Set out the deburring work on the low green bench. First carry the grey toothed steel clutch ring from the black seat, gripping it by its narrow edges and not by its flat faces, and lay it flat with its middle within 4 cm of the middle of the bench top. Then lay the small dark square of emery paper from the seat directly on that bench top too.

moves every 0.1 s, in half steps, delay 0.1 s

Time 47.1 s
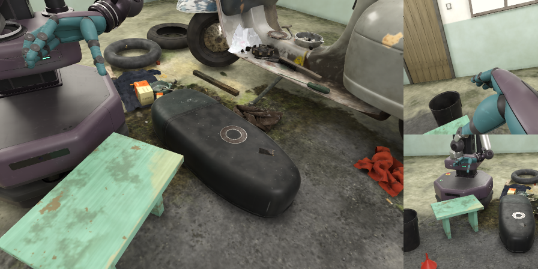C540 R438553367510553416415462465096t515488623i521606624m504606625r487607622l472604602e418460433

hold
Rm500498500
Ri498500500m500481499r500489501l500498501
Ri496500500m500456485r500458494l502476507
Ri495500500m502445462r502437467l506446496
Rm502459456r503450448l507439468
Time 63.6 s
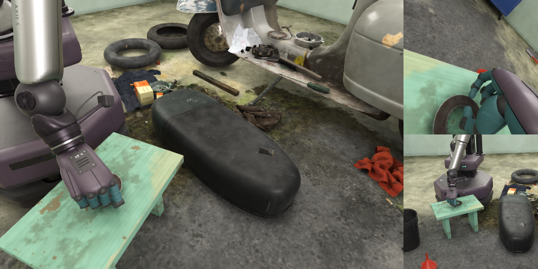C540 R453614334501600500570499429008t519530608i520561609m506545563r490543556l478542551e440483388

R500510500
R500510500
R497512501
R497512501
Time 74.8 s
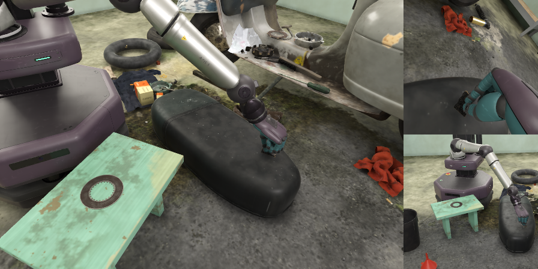C540 R554639401499600501596501473000t515542625i516553626m507544574r490540566l479539560e460530411

R491516501t500504499
Rt501509496i502488496m500500498r500501498l500500498
Rt502518493i504480492m500500497r500500497
Rt502520492i504478491m500500497r500500497l501500497
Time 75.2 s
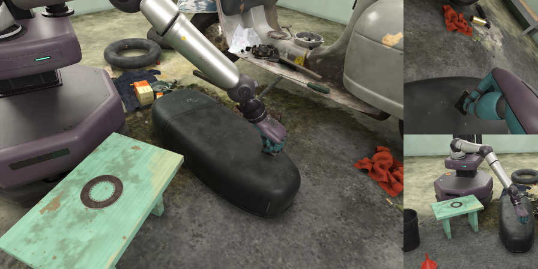C540 R554639401499600501596501473000t515543625i516552626m507544572r490540565l479539558e460530411

Rt502519493m500500497r500500497
Rm500500497r500500497l501501497
R498498499500500500500i503480491l500500498
R496500499t502510496i502488495m500500501r499500500l501500500
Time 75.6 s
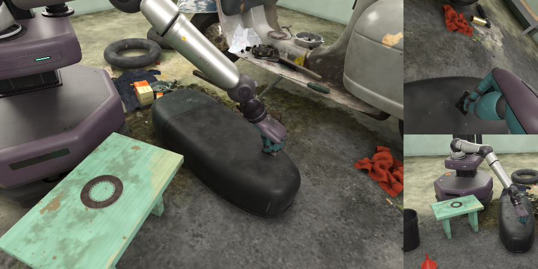C540 R554639401499600501596502473000t514544625i517552626m507544569r490540561l479540555e460530411

R492498499499500502500t501495499i499504499m500500504r500500502l500500502
R494492500t501486500i497513500m500500505l500499503
R494486500i498512500m500500504r500500502l500500502
R498484499t500490500i498511500r500500502l500500502
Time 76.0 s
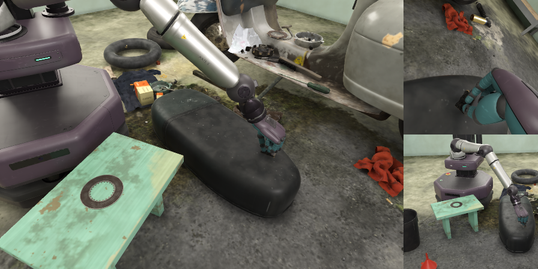C540 R553638401498600501596503473005t515533625i516562626m507544573r490540563l479539558e460529411

Ri499504500r500500502
Ri500501500r500500502
Rl500500501
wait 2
R505496498500504500500
R513496494500508500500
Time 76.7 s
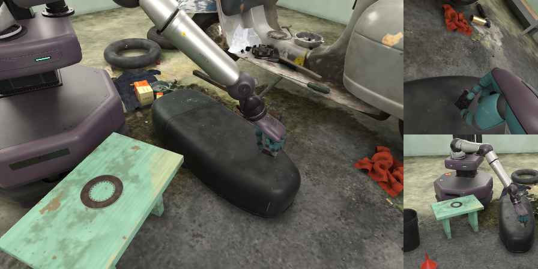C540 R553637400498600501596503473010t515529624i515565625m507544574r490540566l479539560e460528411

R516496493500510500500
hold
R505496498
hold
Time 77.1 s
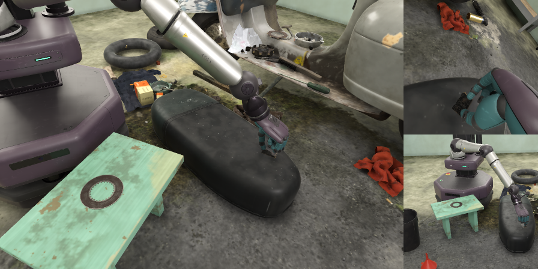C540 R555637400497600501595503469010t515529624i515565625m507544574r490540566l479539560e460530412

hold
hold
R500502500
R500506500
R500512500499500502500
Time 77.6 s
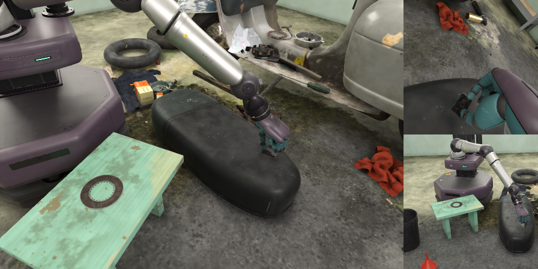C540 R556637400497600501595503469010t515529624i515565625m507544574r490540566l479539560e460531412

R500512500
R500512500
R498510499
R498512499
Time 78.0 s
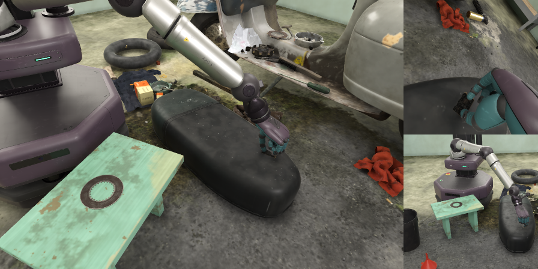C540 R556639399497600501595503468010t515529624i516564625m507544574r490540566l479539560e460533412

R497514501
R496516500
R493518501i499503501
R493518501
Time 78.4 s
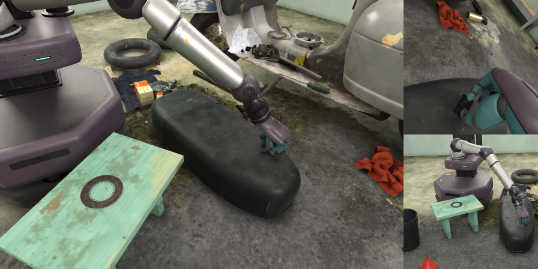C540 R556639399498600501595502468009t515529624i515562624m507544574r490540566l479539560e460534412

R493520501i499505501
hold
Ri499506502
Ri499507502
hold
Ri498509502
hold
Ri498510502
Rt500501500i498511502
Ri498512503
